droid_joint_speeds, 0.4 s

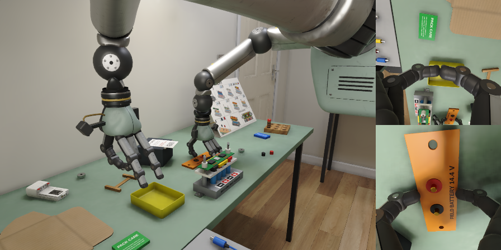R joints 90 13 -123 81 -58 5 -18, 552 -81 8, 1 0 -100, -100 4 -1, 48, tips 0 -35 132, 23 97 133, 0 31 132, -23 100 132. L joints 119 69 -124 114 -80 6 -47, 442 398 175, -1 0 -100, 100 0 -1, 0, tips 0 10 128, 23 -91 138, 0 -4 130, -23 -91 138. Torso joints 745. Base. Camera -1 737 428, 58 -77 -27, -80 -60 -1

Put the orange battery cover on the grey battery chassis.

[0.01, 0.00, 0.01, 0.01, -0.01, 0.01, 0.01, 0.75, 0.000, 0.000, 0.000, 0.000, -0.005, 0.003, 0.000, 0.000, 0.000, 0.000, 0.000, 0.000, 0.00, 0.00, 0.00, 0.00, 0.00, 0.00, 0.00, 1.00, 0.000, 0.000, 0.000, 0.000, 0.000, 0.000, 0.000, 0.000, 0.000, 0.000, 0.000, 0.000, 0.000, 0.000, 0.000, 0.000]
